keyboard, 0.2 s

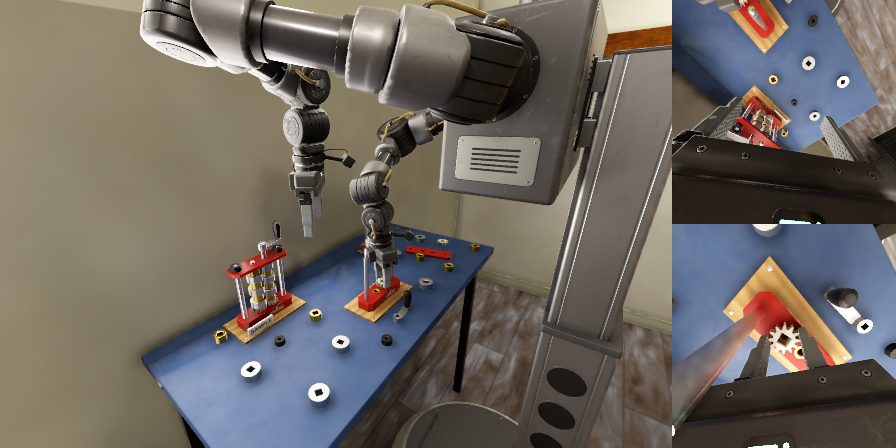R 118 498 797, 8 100 3, 33 0 -94, 40. L -63 250 662, 0 100 0, -10 0 -99, 110. Base. Camera 553, -2 37 93, 100 5 0

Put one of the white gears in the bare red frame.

R> f2 s1 x10
